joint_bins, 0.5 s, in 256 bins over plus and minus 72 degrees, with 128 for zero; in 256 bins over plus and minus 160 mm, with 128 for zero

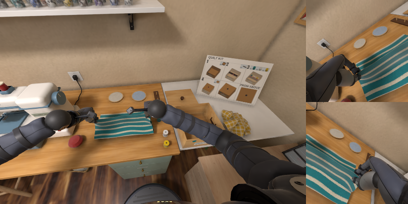R joints 39 21 -57 113 14 -91 63, 506 -30 125, 3 10 -99, 100 0 3, 0, tips 18 43 123, 22 57 127, 4 54 127, -12 46 121, -28 49 109. L joints 43 64 -61 120 38 -60 61, 505 252 126, 2 -11 -99, -100 0 -2, 1, tips 16 -47 123, 22 -58 128, 5 -67 123, -12 -59 121, -28 -58 109. Torso joints 697. Base. Head -8 48. Camera 128 -11 657, 66 -9 -74, -14 -99 0

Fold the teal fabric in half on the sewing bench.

142 113 129 76 147 144 109 0 128 128 128 128 128 128 128 128 128 128 128 128 128 128 128 141 101 122 79 148 123 97 0 128 128 128 128 128 128 128 128 128 128 128 128 128 128 128 128 128 128 128 128 128
